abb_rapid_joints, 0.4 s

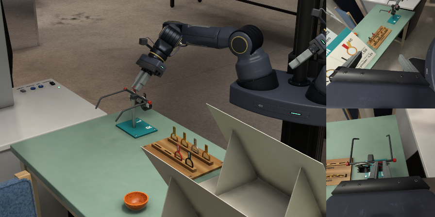R joints 92 73 104 120 60 -74 51, 462 -450 949, 65 -25 -71, -37 -93 0, 12. L joints -13 -6 -6 119 28 43 82, 398 104 1118, 40 -64 -65, -92 -24 -32, 110. Torso joints 504. Camera 1953 584 1686, -77 -48 -41, -52 85 -1
T_ROB_R: MoveAbsJ [91.9,73.1,104.4,120.4,60.4,-74.0,51.0], vmax, fine, tool0;
T_ROB_R: g_MoveTo 11.9;
T_ROB_L: MoveAbsJ [-12.9,-6.3,-6.1,119.4,28.3,42.8,81.8], vmax, fine, tool0;
T_ROB_L: g_MoveTo 110.0;
Set_torso [504.1];

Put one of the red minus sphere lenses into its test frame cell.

T_ROB_R: MoveAbsJ [92.2,73.8,103.4,120.7,59.2,-73.4,51.2], vmax, fine, tool0;
T_ROB_R: g_MoveTo 0.0;
T_ROB_L: MoveAbsJ [-12.9,-6.2,-6.2,119.5,28.3,42.7,81.7], vmax, fine, tool0;
